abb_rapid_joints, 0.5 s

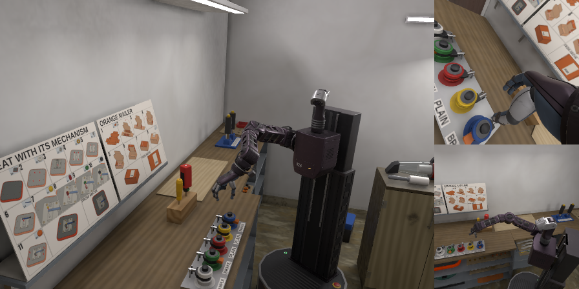R joints 109 1 -118 55 84 -74 85, 654 -5 169, 0 0 -100, 87 -50 0, 49, tips 13 8 105, 21 70 105, 5 70 105, -8 34 53, -18 33 48. Torso joints 557. Base. Camera 1501 921 817, -62 -72 -32, -77 64 4
MoveAbsJ [109.0,0.5,-117.6,54.6,84.1,-74.3,85.1], vmax, fine, tool0;
g_MoveTo 48.7;
Set_thumb [12.5,8.5,104.7];
Set_index [20.6,69.5,105.2];
Set_middle [5.2,70.0,105.3];
Set_ring [-7.9,33.8,53.1];
Set_little [-17.8,32.6,48.0];
Set_torso [557.2];
Set_base [0.0,0.0,0.0];

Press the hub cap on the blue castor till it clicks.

MoveAbsJ [109.0,0.4,-117.5,54.3,84.0,-74.2,85.0], vmax, fine, tool0;
g_MoveTo 49.9;
Set_thumb [12.6,7.7,104.6];
Set_index [20.5,70.1,105.0];
Set_middle [5.1,70.8,105.2];
Set_ring [-8.0,33.8,54.5];
Set_little [-17.9,32.8,49.3];
